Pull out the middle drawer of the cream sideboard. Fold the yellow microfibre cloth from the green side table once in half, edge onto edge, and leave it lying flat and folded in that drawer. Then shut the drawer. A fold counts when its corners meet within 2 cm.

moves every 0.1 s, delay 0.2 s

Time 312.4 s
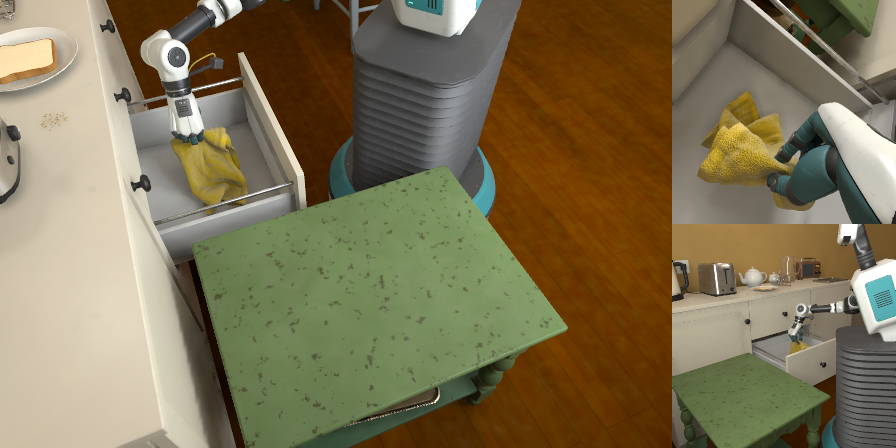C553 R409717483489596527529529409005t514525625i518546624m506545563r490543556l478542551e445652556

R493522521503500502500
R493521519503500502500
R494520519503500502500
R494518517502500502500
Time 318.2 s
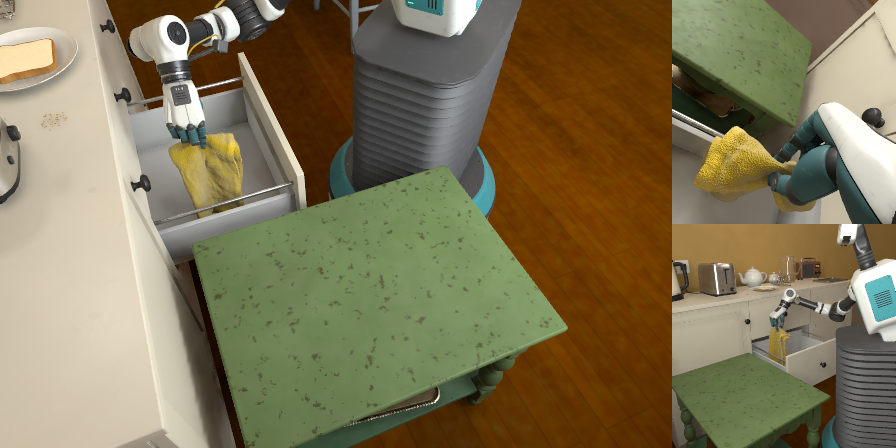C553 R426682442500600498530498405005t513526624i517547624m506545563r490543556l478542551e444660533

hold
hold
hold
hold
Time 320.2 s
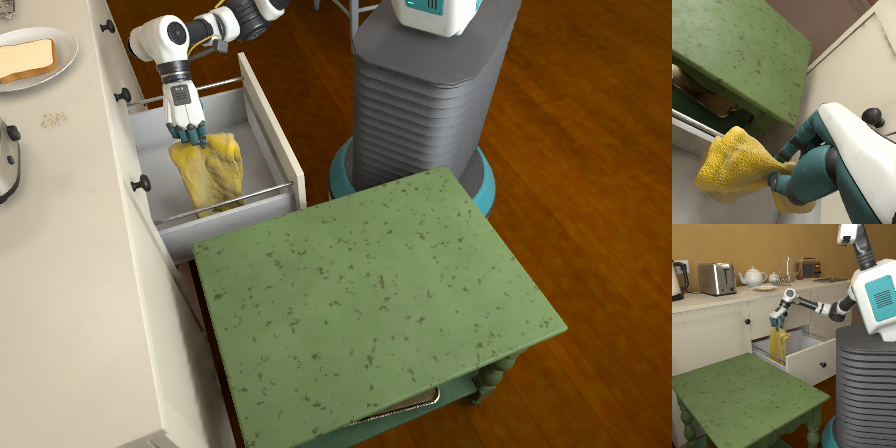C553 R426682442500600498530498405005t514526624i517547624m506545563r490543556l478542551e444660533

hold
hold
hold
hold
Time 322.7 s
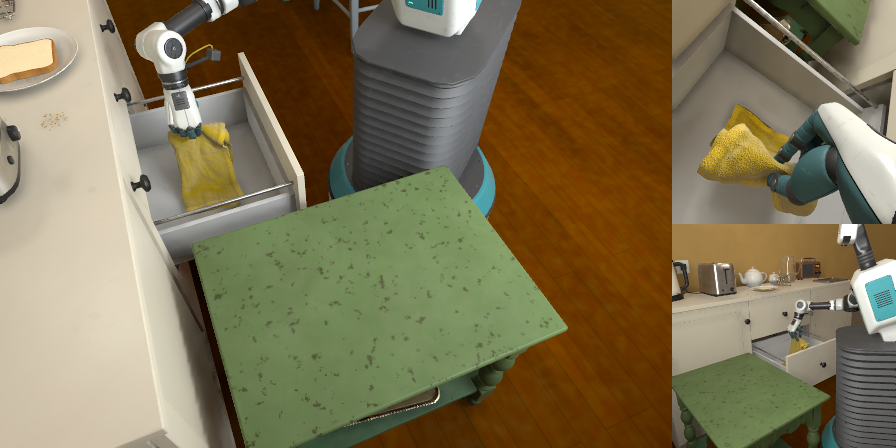C553 R410711482491596527529528409005t514526625i517546624m506545563r490543556l478542551e443649556

R492523522504500502500
R493523521503500502500
R494523520503500502500
R494521518502500502500
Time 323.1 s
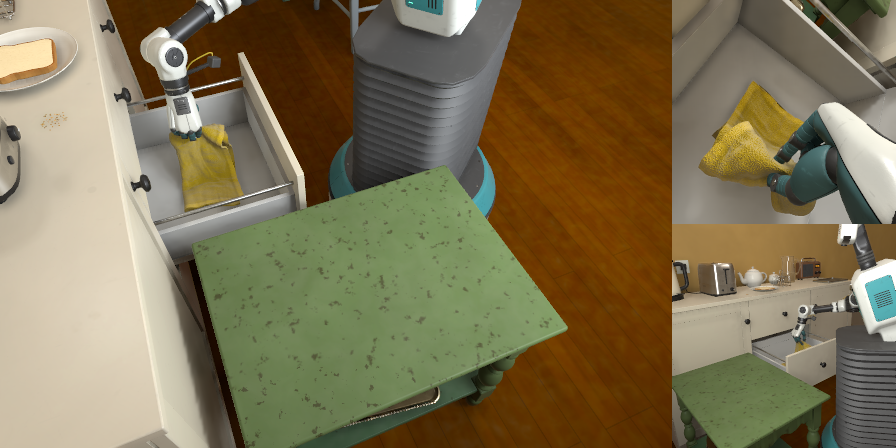C553 R406720490489594532528534410005t514525625i517546624m506545563r490543556l478542551e445650558

R495520516502500502500
R495520515501501502500
R496519514501501502500
R496518513501500502500
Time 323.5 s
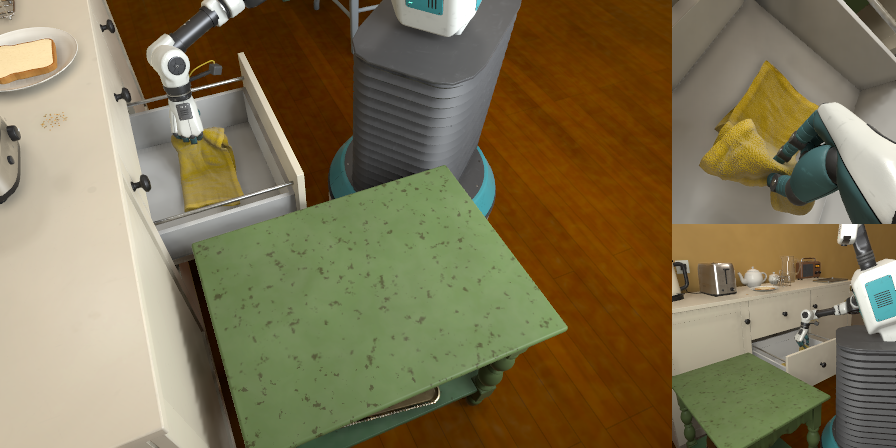C553 R404729497487593534527536411005t514525625i518546624m506545563r490543556l478542551e447652559

R496517512
R497515510500500501500
R497512508500500502500
R499508506
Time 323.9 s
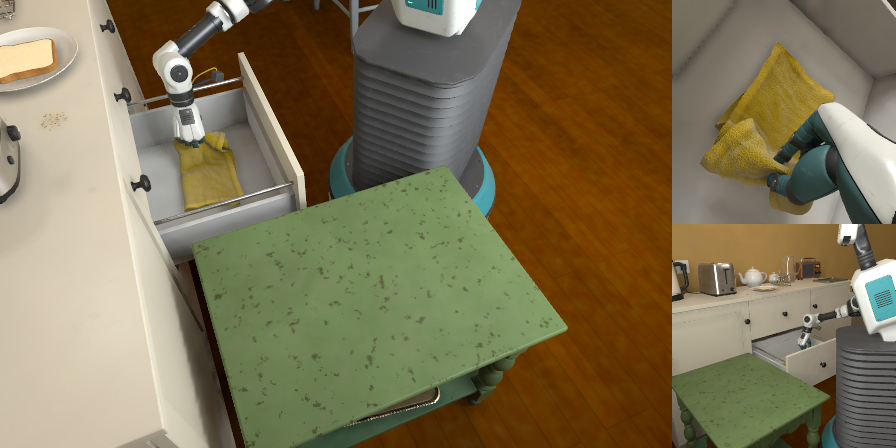C553 R402737501485593535527537411005t514525625i518546624m506545563r490543556l478542551e449655559

R500505504
hold
hold
R500498501
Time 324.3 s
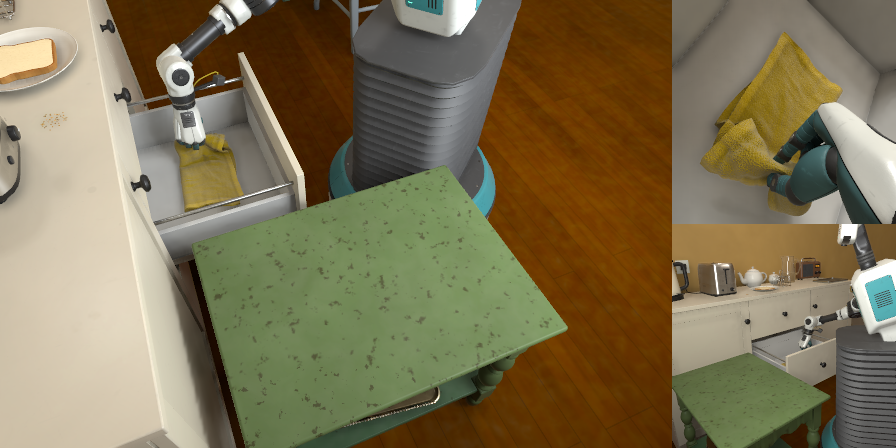C553 R401740503484592535526538411005t514525625i518546624m506545563r490543556l478542551e449657559

hold
hold
hold
hold
hold
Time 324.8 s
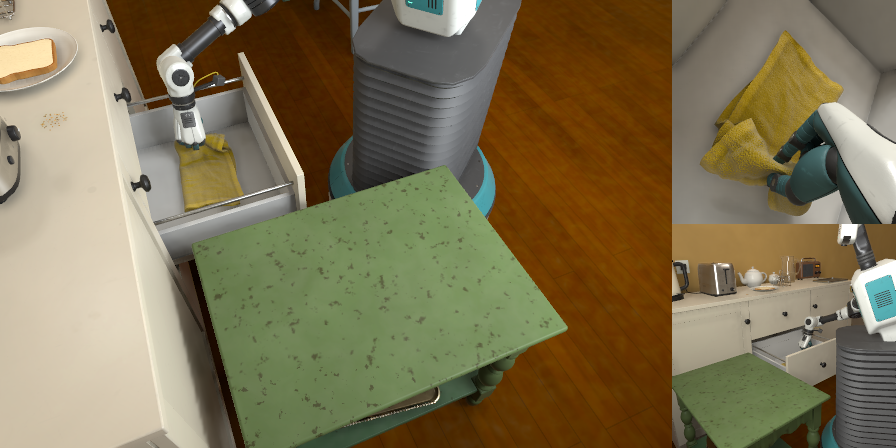C553 R401740503484592535526538411005t514525625i518546624m506545563r490543556l478542551e449657559

R502495498499500500500
R503491496499501499500
R504486493498501499500
R505481489498501499500
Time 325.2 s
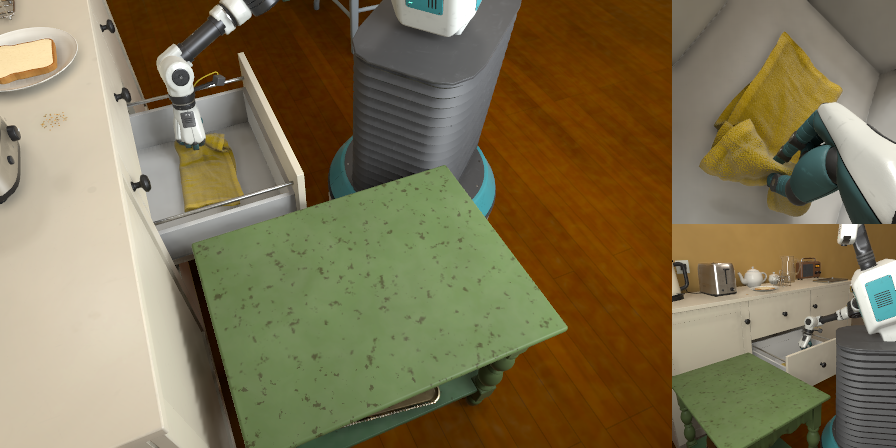C553 R401739502485593534526537411005t514525625i518546624m506545563r490543556l478542551e449656559

R507475484496501498500
R508469481496502498500
R509465478495502497500
R510463476495502497500
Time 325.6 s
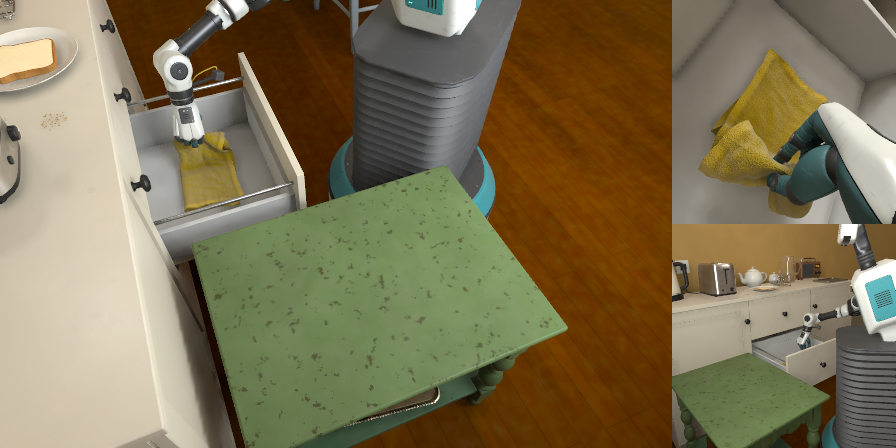C553 R403731497487594530525532409005t514525625i518546624m506545563r490543556l478542551e447652560

R510463475494502497500
R510463475495503498500
R511464474495503498500
R512464474495503498500
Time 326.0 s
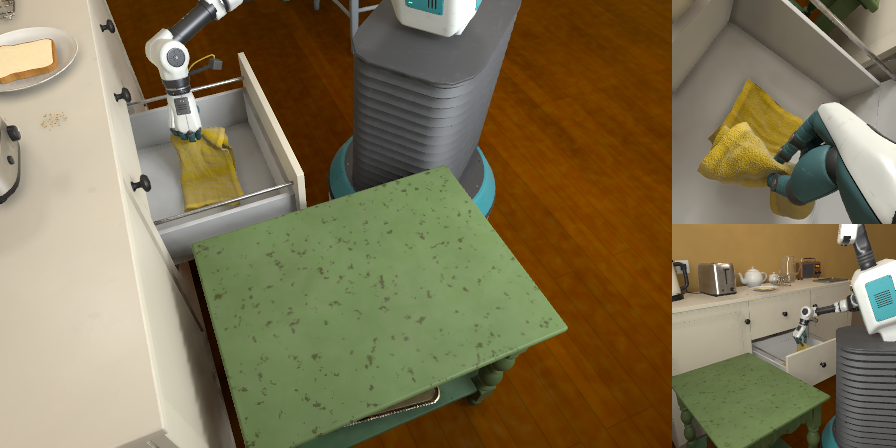C553 R407718487492597524524525406005t513525625i517546624m506545563r490543556l478542551e444647561

R512464474494503498500
R512464473494503499500
R512465472494504499500
R512467471494504498500
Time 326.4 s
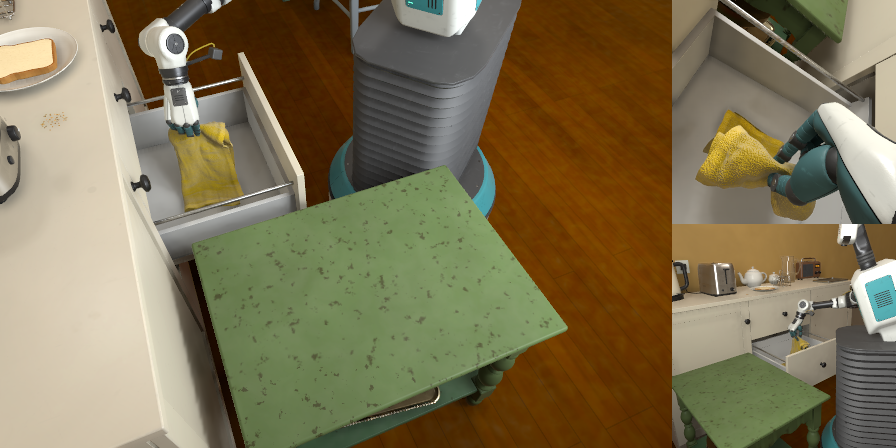C553 R412704476495598517520518404005t513526625i517546624m506545563r490543556l478542551e442643559

R512468472494504498500
R513470471493503499500
R513472472494503499500
R513477473494503499500
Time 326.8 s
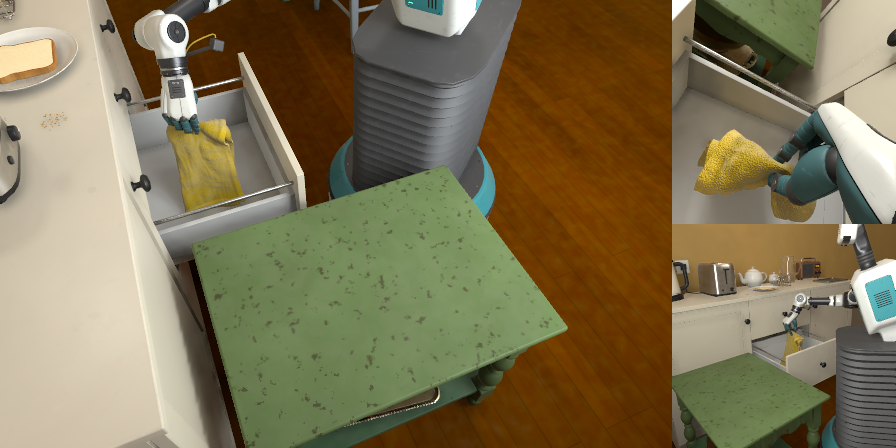C553 R416693465497600509516510402005t513526625i517547624m506545563r490543556l478542551e441645555

R512481474495503499500
R511486475495503499500
R510490477496502500500
R510494479497502500500
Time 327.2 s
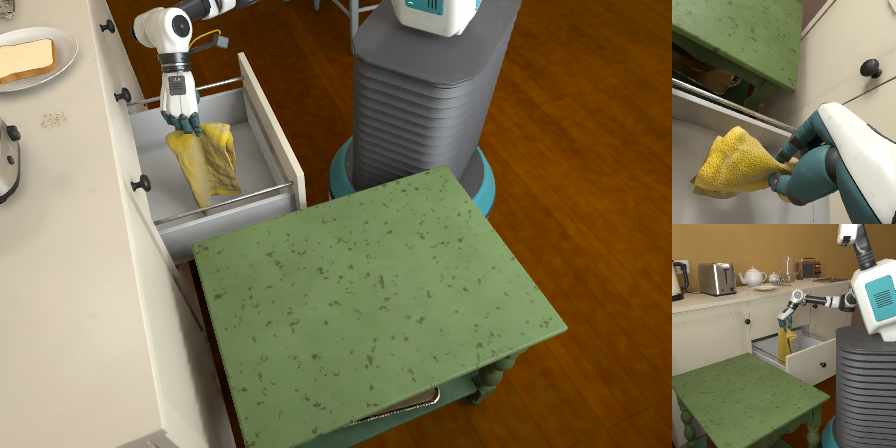C553 R420686454499600503512503401005t513526624i517547624m506545563r490543556l478542551e441650548

R509496481497502500500
R509498482497502499500
R507498484
R506499486498501500500
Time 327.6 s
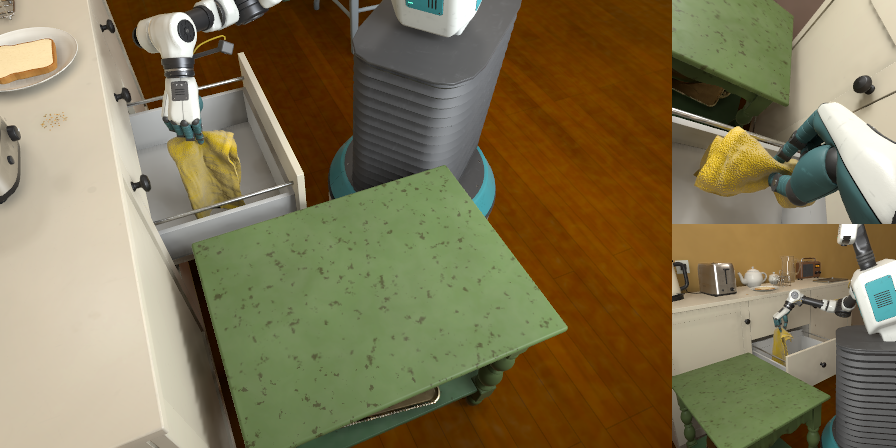C553 R424685446500600499509499400005t513526624i517547624m506545563r490543556l478542551e443657542

R505498490499501500500
R504499493499501500500
hold
hold
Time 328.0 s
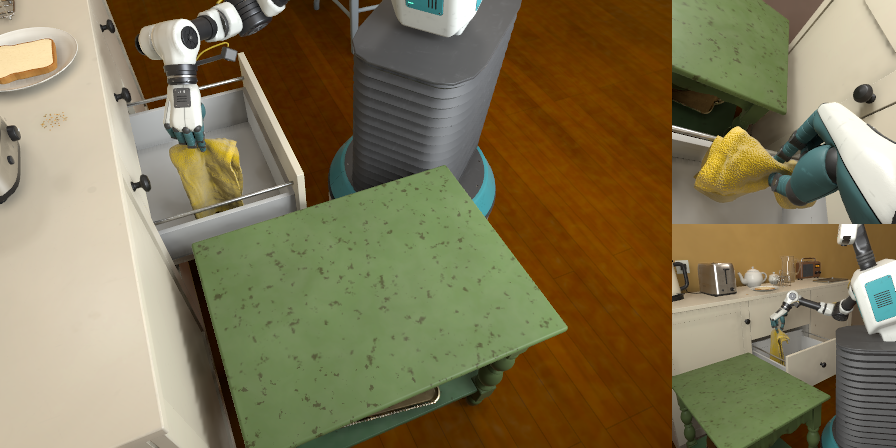C553 R426685442500600497508497400005t513526624i517547624m506545563r490543556l478542551e445660537

hold
hold
hold
hold
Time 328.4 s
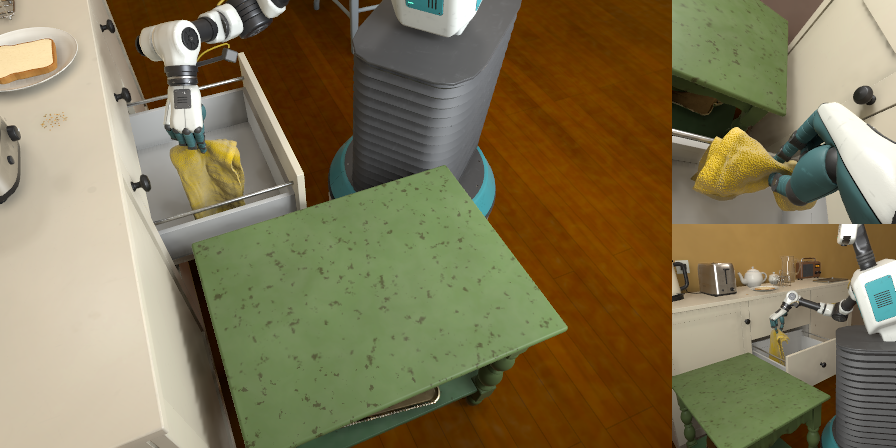C553 R426685441500600497508497400005t513526624i517547624m506545563r490543556l478542551e445660537

hold
hold
hold
hold
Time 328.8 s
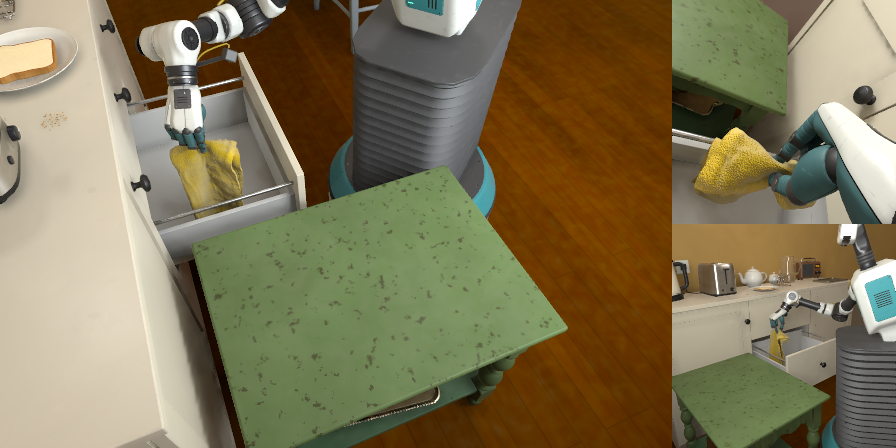C553 R426685441500600497508497400005t513526624i517547624m506545563r490543556l478542551e445660537

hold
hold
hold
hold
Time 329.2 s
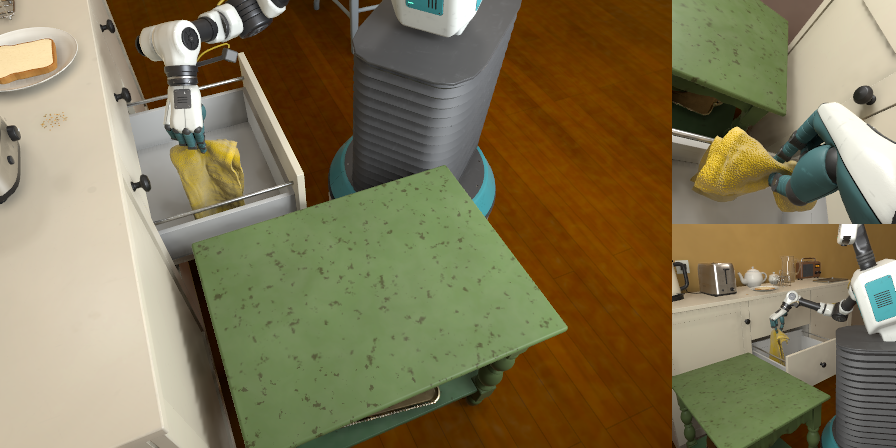C553 R426685441500600497508497400005t513526624i517547624m506545563r490543556l478542551e445660537

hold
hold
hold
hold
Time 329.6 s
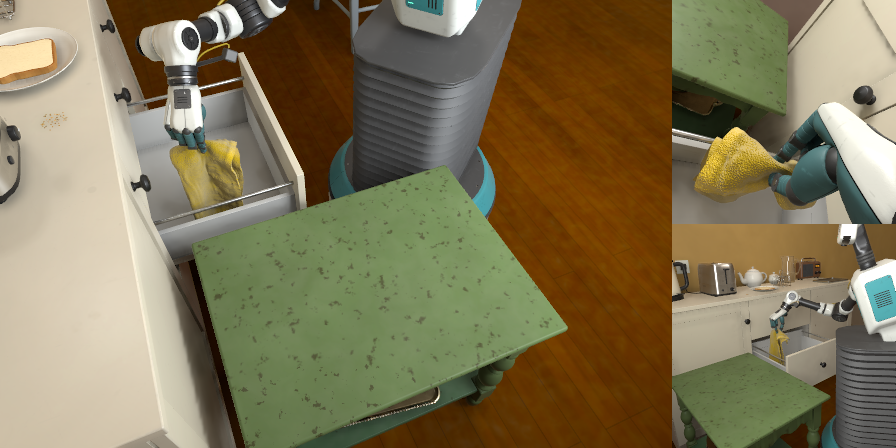C553 R426685441500600497508497400005t513526624i517547624m506545563r490543556l478542551e445660537

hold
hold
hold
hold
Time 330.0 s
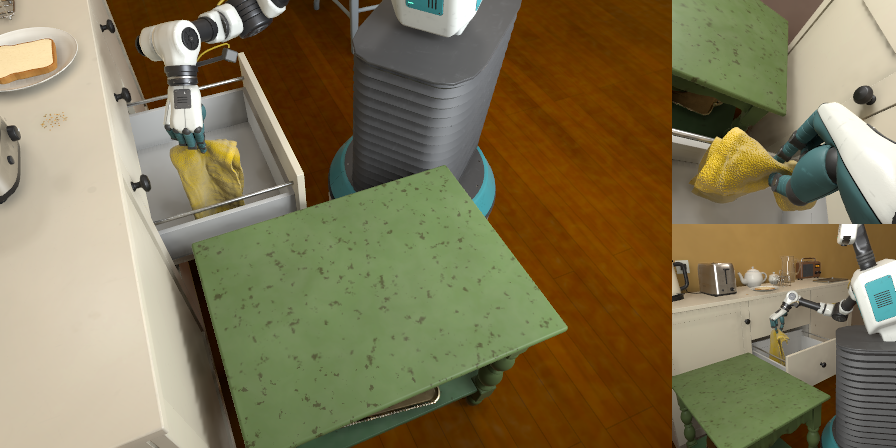C553 R426685441500600497508497400005t513526624i517547624m506545563r490543556l478542551e445660537

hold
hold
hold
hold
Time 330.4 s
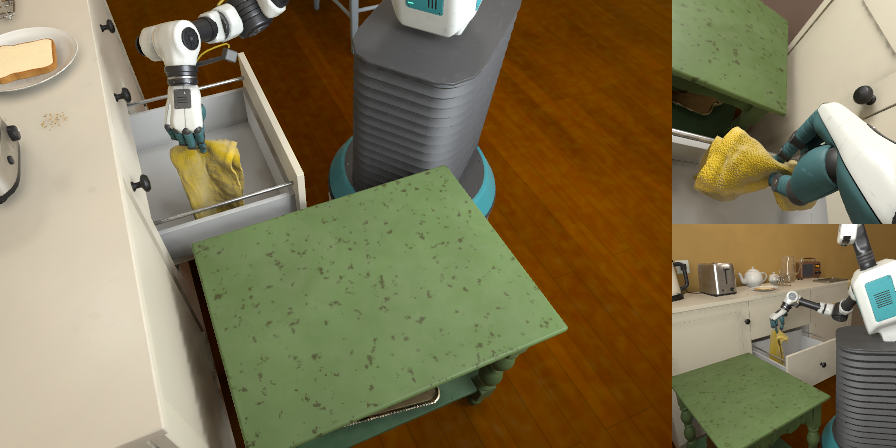C553 R426685441500600497508497400005t513526624i517547624m506545563r490543556l478542551e445660537

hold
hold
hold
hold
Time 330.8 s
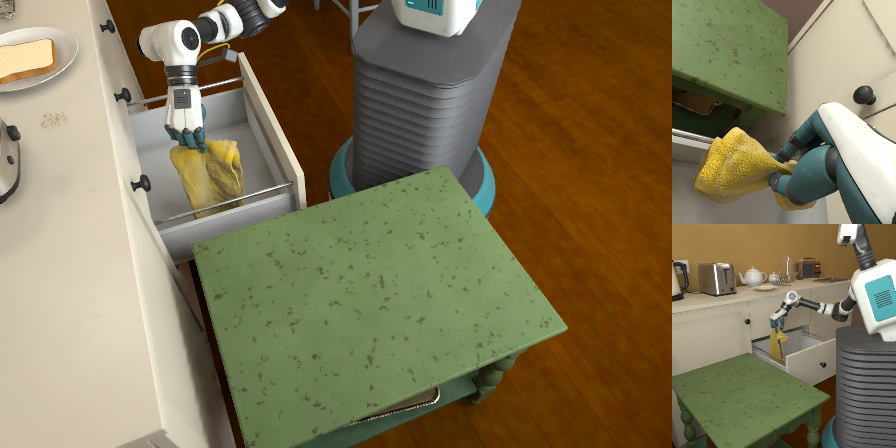C553 R426685441500600497508497400005t513526624i517547624m506545563r490543556l478542551e445660537

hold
R501500501
R501503502
R500506504
R498509507
R496512511501500500500
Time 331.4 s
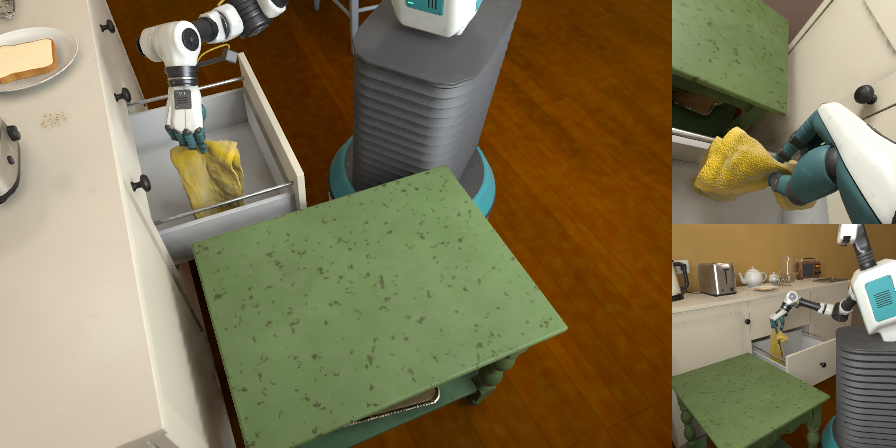C553 R426686442500600497508497400005t513526624i517547624m506545563r490543556l478542551e445660538

R495514514501499500500
R494514518502498500500
R493514522503497501500
R491514525504497501500
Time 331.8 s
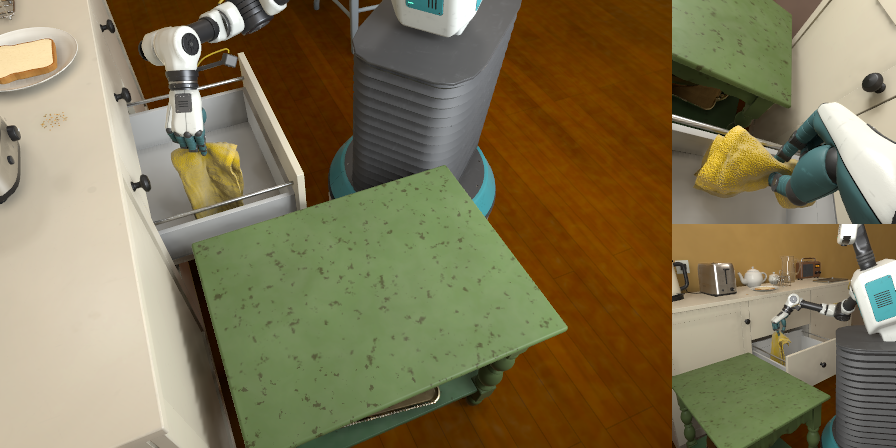C553 R424692446500600498509498400005t513526624i517547624m506545563r490543556l478542551e445659543

R491513526504497501500
R491513526504496501500
R491514526504496501500
R491515525504496501500
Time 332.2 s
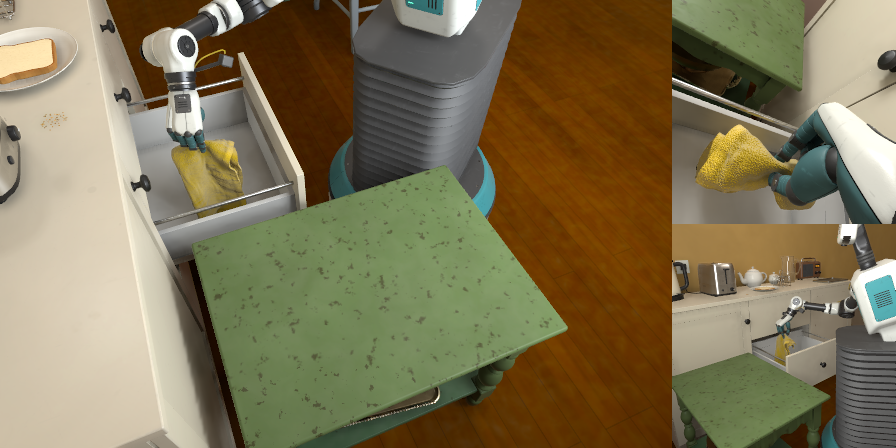C553 R420698456499600503513503401005t513526624i517547624m506545563r490543556l478542551e444655550

R491516525504496500500
R491516525504496500500
R492517525504496501500
R492518524503496501500
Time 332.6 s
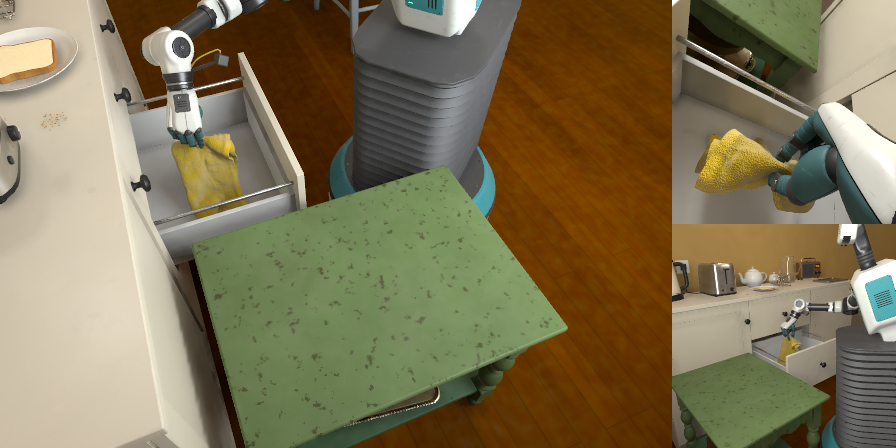C553 R416704465498600508518508402005t513526624i517547624m506545563r490543556l478542551e444652555

R492519523503496501500
R492520523502496501500
R493520522502495501500
R494520522502496501500
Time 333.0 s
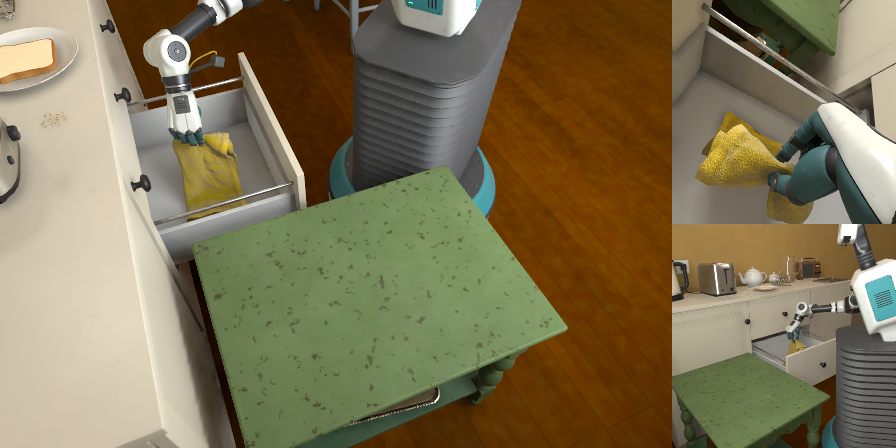C553 R412712475497599512523512404005t513526625i517547624m506545563r490543556l478542551e445651558

R494520521502496501500
R494520520502497501500
R494519519501496501500
R494518518501497501500
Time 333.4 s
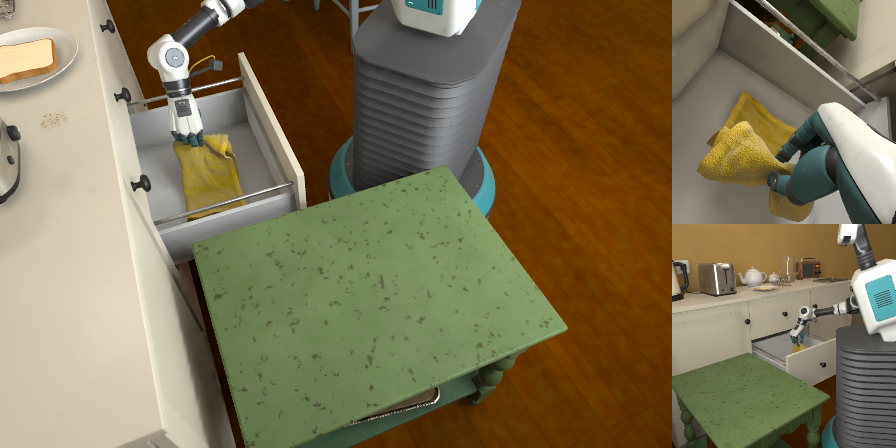C553 R409721483495599514529515405005t514526625i517547624m506545563r490543556l478542551e447652559

R494517518501497501500
R495516518501497501500
R495515518
R495513517501498501500
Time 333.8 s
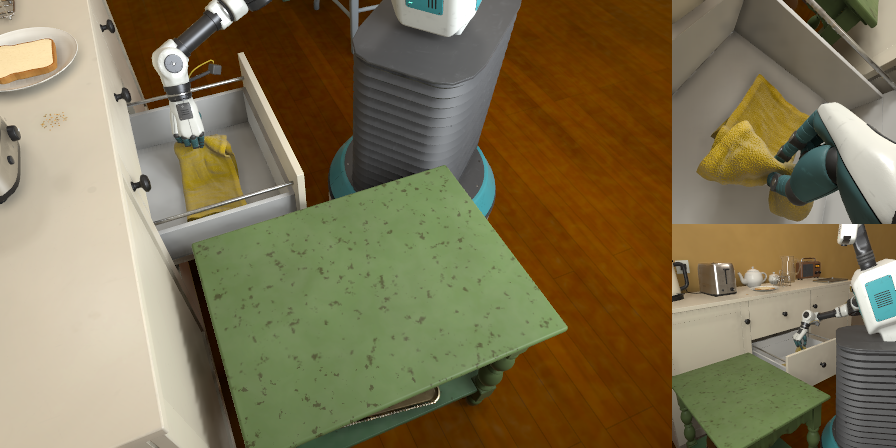C553 R406729490494599515532516407005t514526625i517547624m506545563r490543556l478542551e448655559

R494513517501498501500
R495510514500498501500
R496508512500498501500
R498505509
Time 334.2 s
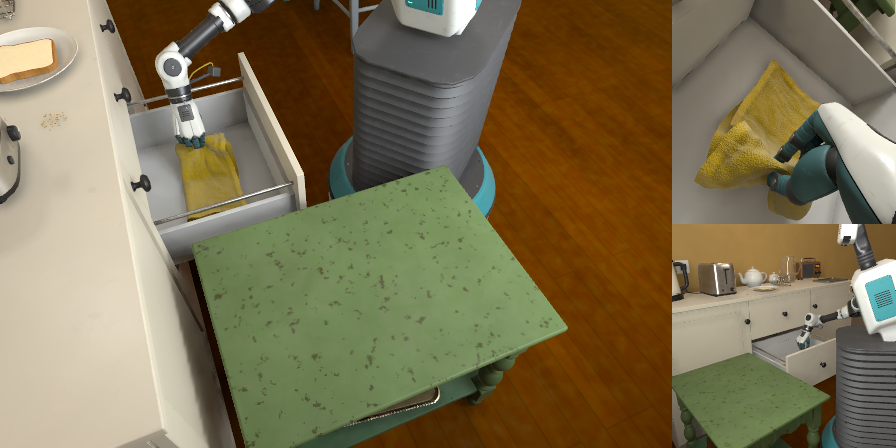C553 R404735497492598516535518408005t514526625i517547624m506545563r490543556l478542551e449656559

R499503507
hold
hold
R500498500
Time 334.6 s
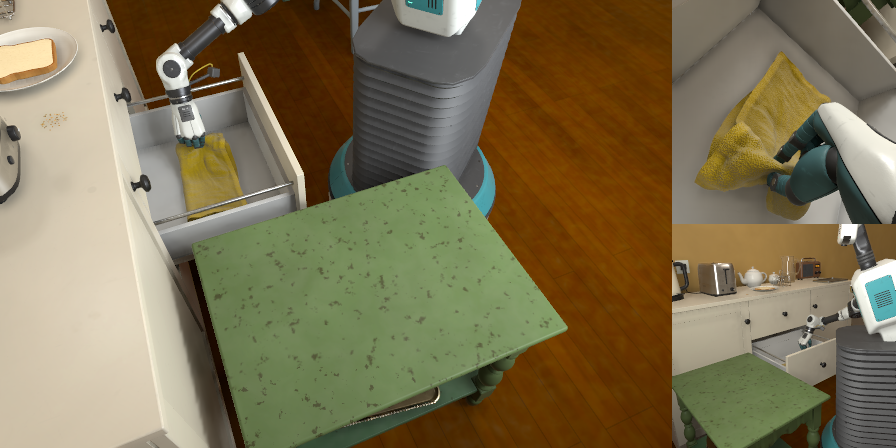C553 R403737500492598516536518409005t514526625i517547624m506545563r490543556l478542551e450657560

hold
hold
hold
hold
